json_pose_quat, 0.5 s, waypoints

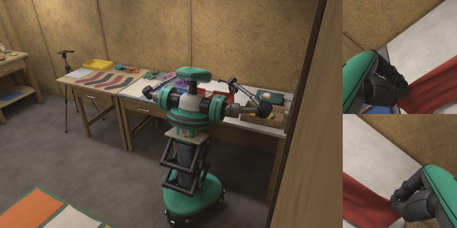R 491 -177 175, 21 8 -97, 98 5 22, 0, tips 15 39 124, 22 49 125, 4 50 125, -12 47 122, -28 49 109. L 489 173 174, 21 -8 -97, -97 5 -22, 0, tips 15 -39 125, 20 -52 126, 5 -50 124, -12 -47 121, -28 -49 110. Base. Camera -1386 -656 1164, 74 42 -53, 46 -88 -5
{"right": {"position": [0.491, -0.177, 0.175], "rotation": [0.051, 0.681, 0.723, 0.102], "gripper": 0.000, "thumb": [0.015, 0.039, 0.124], "index": [0.022, 0.049, 0.125], "middle": [0.004, 0.050, 0.125], "ring": [-0.012, 0.047, 0.122], "little": [-0.028, 0.049, 0.109]}, "left": {"position": [0.489, 0.173, 0.174], "rotation": [0.051, -0.681, 0.723, -0.103], "gripper": 0.000, "thumb": [0.015, -0.039, 0.125], "index": [0.020, -0.052, 0.126], "middle": [0.005, -0.050, 0.124], "ring": [-0.012, -0.047, 0.121], "little": [-0.028, -0.049, 0.110]}, "base": [0.000, 0.000, 0.000]}

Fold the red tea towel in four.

{"right": {"thumb": [0.019, 0.070, 0.109], "index": [0.018, 0.030, 0.116], "middle": [0.005, 0.043, 0.121], "ring": [-0.012, 0.048, 0.122], "little": [-0.028, 0.048, 0.109]}, "left": {"thumb": [0.019, -0.071, 0.108], "index": [0.020, -0.032, 0.117], "middle": [0.005, -0.044, 0.121], "little": [-0.028, -0.049, 0.109]}}
